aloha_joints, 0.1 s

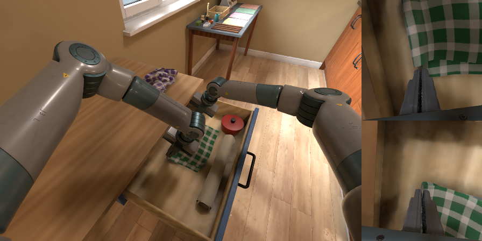R joints 75 31 -93 77 -96 54 79, 743 -128 742, 21 33 -92, -50 -77 -39, 4. L joints 95 -4 -127 97 -99 75 71, 547 -1 743, 21 33 -92, -49 -77 -39, 3. Torso joints 652. Base. Head -6 46. Camera 137 -10 1378, 69 -7 -72, -10 -100 0
[1.660, -0.066, -2.208, 1.694, -1.723, 1.301, 1.234, 0.02, 1.310, 0.544, -1.626, 1.351, -1.675, 0.937, 1.372, 0.03, 0.652, 0.000, 0.000, 0.000, -0.099, 0.800]

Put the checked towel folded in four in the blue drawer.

[1.646, -0.059, -2.226, 1.682, -1.741, 1.293, 1.227, 0.03, 1.294, 0.521, -1.624, 1.319, -1.681, 0.917, 1.363, 0.04, 0.652, 0.000, 0.000, -0.001, -0.099, 0.799]
